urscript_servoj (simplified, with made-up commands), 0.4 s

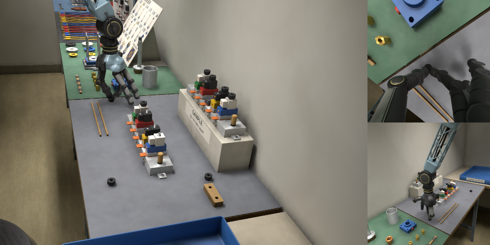R joints -8 43 -9 111 11 26 52, 680 12 37, 2 -2 -100, 50 -87 2, 0, tips 0 -11 175, 30 100 174, 0 12 178, -30 102 174. Torso joints 529. Camera -73 -1199 681, 62 63 -47, 74 -66 9
servoj([-0.1476, 0.7535, -0.1516, 1.9296, 0.1909, 0.4562, 0.9151])
rq_move(255)
set_thumb([0.000, -0.011, 0.175])
set_index([0.030, 0.100, 0.174])
set_middle([0.000, 0.012, 0.178])
set_ring([-0.030, 0.102, 0.174])
set_torso([0.529])

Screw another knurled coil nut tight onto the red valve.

servoj([-0.1331, 0.7189, -0.1441, 1.9364, 0.1647, 0.4809, 0.8673])
set_thumb([0.000, 0.006, 0.166])
set_index([0.030, 0.097, 0.176])
set_middle([0.000, -0.015, 0.164])
set_ring([-0.030, 0.099, 0.175])
